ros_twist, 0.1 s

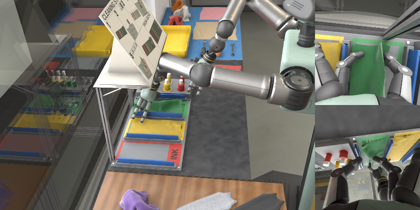R 527 -9 139, 43 15 -89, -19 98 8, 25, tips 0 -22 145, 23 103 129, 0 20 147, -23 101 131. L 777 102 27, 46 9 -89, 20 -98 0, 44, tips 0 47 146, 23 -102 129, 0 -14 146, -23 -102 130. Base. Camera 142 1447 1097, 30 -76 -58, -94 -33 -7

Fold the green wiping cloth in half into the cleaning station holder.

right_twist: {linear: {x: 0.000, y: 0.000, z: 0.000}, angular: {x: 0.00, y: 0.00, z: 0.00}}
right_gripper: {position: 0.025}
right_thumb: {thumb_x: 0.000, thumb_y: 0.000, thumb_z: 0.000}
right_index: {index_x: 0.000, index_y: 0.000, index_z: 0.000}
right_middle: {middle_x: 0.000, middle_y: 0.000, middle_z: 0.000}
right_ring: {ring_x: 0.000, ring_y: 0.000, ring_z: 0.000}
left_twist: {linear: {x: 0.000, y: 0.000, z: 0.000}, angular: {x: 0.00, y: 0.00, z: 0.00}}
left_gripper: {position: 0.049}
left_thumb: {thumb_x: 0.000, thumb_y: 0.031, thumb_z: -0.003}
left_index: {index_x: 0.000, index_y: 0.000, index_z: 0.000}
left_middle: {middle_x: 0.000, middle_y: 0.000, middle_z: 0.000}
left_ring: {ring_x: 0.000, ring_y: 0.000, ring_z: 0.000}
cmd_vel: {linear: {x: 0.000, y: 0.000}, angular: {z: 0.00}}
